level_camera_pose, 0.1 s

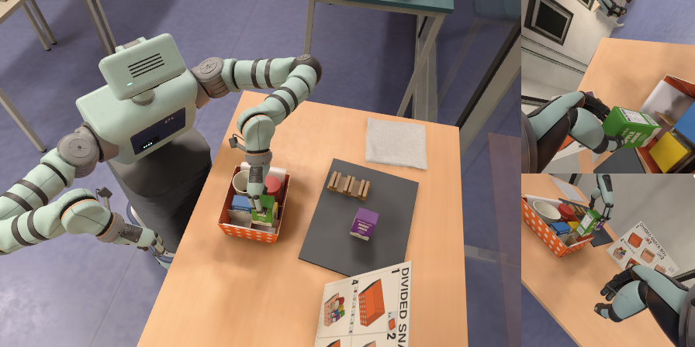R -275 831 366, 0 100 0, 98 0 -18, 14, tips 13 26 104, 17 53 105, 4 53 105. L -10 839 497, 26 96 -5, 21 0 98, 32, tips 12 -16 104, 18 -60 105, 3 -61 105. Base. Camera 1023, -2 82 57, 100 2 0
R431708341500600500598500482014t500500500i500500500m500500500 L497710374526596495521500598032t500500500i500500500m500500500 B500500500

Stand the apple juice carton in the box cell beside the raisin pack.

R431708342500600500598500482014t500499500 L497716374526596495521500598017t502481495i500512497m500507498
